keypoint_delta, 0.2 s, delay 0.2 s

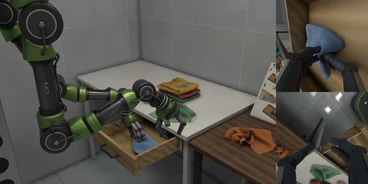R 108 587 967, 16 97 19, -99 15 5, 40, tips 0 -29 146, 12 28 147, -12 28 147. L -30 764 1204, 44 68 -58, -41 73 54, 1, tips 0 8 142, 12 -9 145, -12 -11 146. Base. Camera 1479, -2 38 92, 100 5 0

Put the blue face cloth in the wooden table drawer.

R500500500505500500496501500t500500500i500500500m500500500 L495501506502497498499503502t500484492i500515494m500516493 B500500500
